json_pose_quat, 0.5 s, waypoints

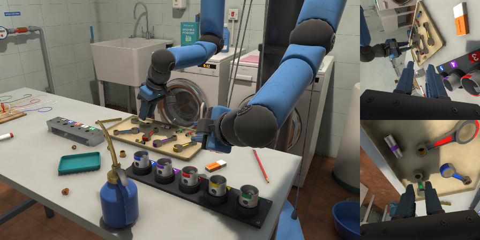R 386 -272 51, 3 -40 -92, 100 8 0, 22. L 515 61 132, -37 -82 -44, 53 20 -82, 26. Base. Camera 1036 437 441, -70 -59 -40, -64 77 0
{"right": {"position": [0.386, -0.272, 0.051], "rotation": [0.148, 0.665, 0.718, -0.140], "gripper": 0.022}, "left": {"position": [0.515, 0.061, 0.132], "rotation": [0.003, -0.347, -0.774, 0.530], "gripper": 0.026}, "base": [0.000, 0.000, 0.000]}

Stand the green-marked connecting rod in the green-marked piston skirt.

{"right": {"position": [0.387, -0.286, 0.021], "gripper": 0.000}}
